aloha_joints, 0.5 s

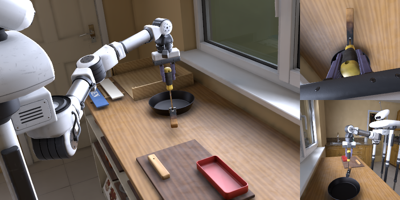R joints -54 102 86 50 83 100 113, 828 318 226, 2 -1 -100, -94 33 -2, 32. Torso joints 670. Base. Camera 74 -891 760, 43 81 -40, 85 -52 -12
[-0.945, 1.782, 1.501, 0.870, 1.446, 1.744, 1.966, 0.30, 0.670, 0.000, 0.000, 0.000]

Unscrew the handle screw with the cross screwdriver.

[-0.941, 1.782, 1.521, 0.862, 1.434, 1.734, 1.420, 0.21, 0.670, 0.000, 0.000, 0.000]
